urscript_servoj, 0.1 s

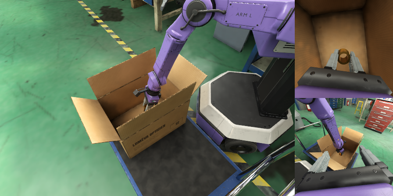R joints 144 48 22 129 59 -22 30, 449 -62 696, 29 88 -39, 94 -17 31, 94. L joints 95 -18 -8 78 -36 -7 -97, 542 207 313, 27 15 -95, 44 -90 -2, 35. Torso joints 407. Camera 377 695 1057, 19 -58 -79, -97 -21 -7
servoj([2.5077, 0.8445, 0.3894, 2.2589, 1.0317, -0.3862, 0.5187]) # right
rq_move(0) # right
servoj([1.6594, -0.3097, -0.1448, 1.3579, -0.6246, -0.1139, -1.7007]) # left
rq_move(159) # left
set_torso([0.407])

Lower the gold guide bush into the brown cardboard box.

servoj([2.5069, 0.8449, 0.3894, 2.2587, 1.0314, -0.3875, 0.5187]) # right
servoj([1.4262, -0.2802, -0.1909, 1.0965, -0.6231, -0.1583, -1.6794]) # left
rq_move(185) # left
